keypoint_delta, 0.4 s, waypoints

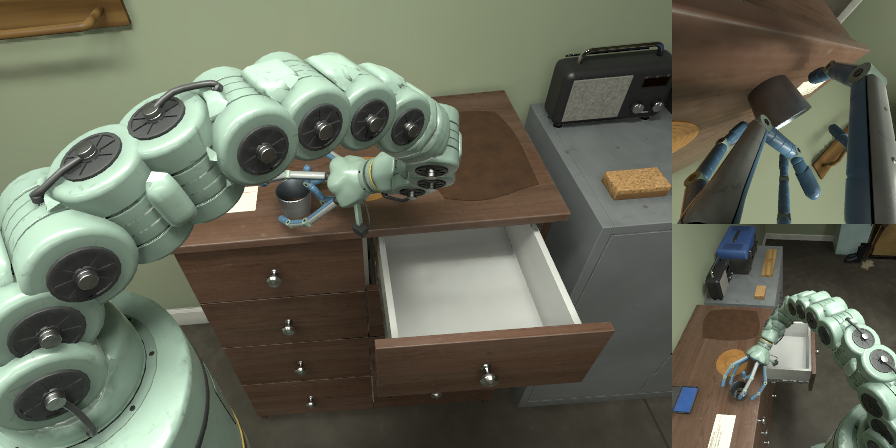R -138 632 696, -76 50 41, -44 -87 24, 113, tips 0 43 111, 56 -18 192, 42 58 191, -42 58 191, -56 -18 192. Camera 1624, -6 72 69, 100 8 0

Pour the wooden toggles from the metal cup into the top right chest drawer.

R499501500502505500498497502t500501501i488504500m500500500r500500500l512504500
